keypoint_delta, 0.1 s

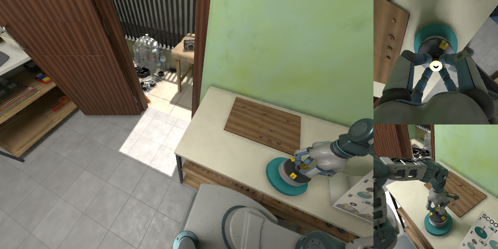R 490 585 187, 0 100 0, -67 -1 -74, 31, tips 0 -25 157, 25 0 158, 0 25 158, -25 0 158. Base. Camera 1541, 0 83 56, 100 0 0

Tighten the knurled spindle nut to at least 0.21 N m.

R500500500488500486512500513t500505500i498500499m500498499r502500500 B500500500
